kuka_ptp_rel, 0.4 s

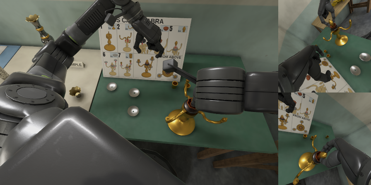R joints 103 12 -98 127 63 -96 120, 342 20 219, -1 2 -100, 100 -7 -2, 20, tips 14 29 124, 23 64 126, 6 65 125, -10 43 56, -22 42 51. L joints 45 53 -24 104 95 -92 -41, 423 259 221, 0 0 -100, -20 98 0, 40, tips 15 -9 116, 15 -84 117, 6 -44 74, -10 -40 66, -21 -39 59. Torso joints 293. Base. Head 35 57. Camera 68 42 609, 41 32 -85, 58 -82 -2

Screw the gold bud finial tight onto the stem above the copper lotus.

R: PTP_REL {A1 3.40, A2 -11.32, A3 -3.02, A4 -17.45, A5 24.02, A6 -9.33, A7 35.92}
R: GRIP(5.3)
R: SET_thumb({thumb_x -0.4, thumb_y -6.4, thumb_z 2.1})
R: SET_index({index_x 0.9, index_y 4.6, index_z 1.5})
R: SET_middle({middle_x 0.0, middle_y 1.7, middle_z 0.5})
L: PTP_REL {A1 0.14, A2 -0.13, A3 -0.14, A4 0.00, A5 -0.12, A6 -0.03, A7 0.14}
L: GRIP(39.9)
